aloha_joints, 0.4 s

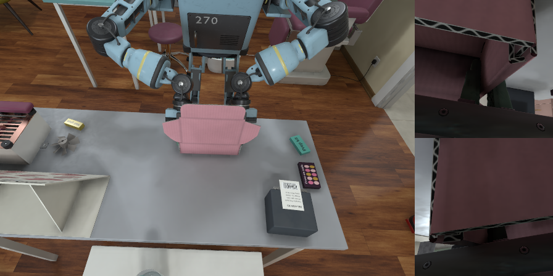R joints 102 30 -102 100 33 -68 85, 600 -124 44, 64 -1 -77, -2 100 -3, 9. L joints 122 17 -125 98 45 -60 105, 596 86 59, 63 3 -77, -1 100 3, 10. Torso joints 418. Base. Camera 1061 -42 693, -60 2 -80, -2 100 4
[2.126, 0.294, -2.185, 1.714, 0.788, -1.040, 1.830, 0.09, 1.780, 0.527, -1.773, 1.743, 0.577, -1.183, 1.487, 0.08, 0.418, 0.000, 0.000, 0.000]

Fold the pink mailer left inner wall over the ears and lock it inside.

[2.023, 0.272, -2.167, 1.656, 0.677, -1.094, 1.854, 0.08, 1.775, 0.510, -1.790, 1.738, 0.527, -1.211, 1.504, 0.00, 0.417, 0.000, 0.000, 0.000]
